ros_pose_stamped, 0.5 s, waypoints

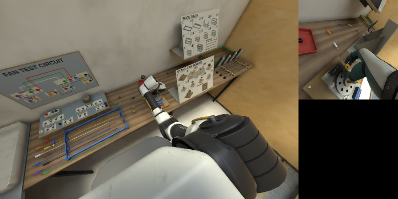R 489 -366 892, -1 0 -100, 28 -96 -1, 21, tips 14 29 124, 25 65 125, 6 66 125, -9 41 57, -22 40 52. Base. Head -29 55. Camera 54 -36 1553, 50 -28 -82, -49 -87 0
pose: {position: {x: 0.4892, y: -0.3664, z: 0.8925}, orientation: {x: -0.990, y: -0.142, z: 0.006, w: 0.003}}
gripper: {position: 0.0213}
thumb: {thumb_x: 0.0141, thumb_y: 0.0292, thumb_z: 0.1241}
index: {index_x: 0.0247, index_y: 0.0653, index_z: 0.1251}
middle: {middle_x: 0.0062, middle_y: 0.0657, middle_z: 0.1253}
ring: {ring_x: -0.0094, ring_y: 0.0408, ring_z: 0.0573}
little: {little_x: -0.0217, little_y: 0.0400, little_z: 0.0516}
base: {forward: 0.0000, left: 0.0000, turn_left: 0.000}
head: {pan: -0.507, tilt: 0.958}

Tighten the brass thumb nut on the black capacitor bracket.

pose: {position: {x: 0.4872, y: -0.3678, z: 0.8933}, orientation: {x: -0.777, y: -0.630, z: 0.003, w: 0.000}}
gripper: {position: 0.0239}
thumb: {thumb_x: 0.0150, thumb_y: 0.0277, thumb_z: 0.1241}
index: {index_x: 0.0237, index_y: 0.0662, index_z: 0.1251}
middle: {middle_x: 0.0063, middle_y: 0.0655, middle_z: 0.1251}
ring: {ring_x: -0.0103, ring_y: 0.0409, ring_z: 0.0647}
little: {little_x: -0.0211, little_y: 0.0387, little_z: 0.0583}
base: {forward: 0.0000, left: 0.0001, turn_left: 0.001}
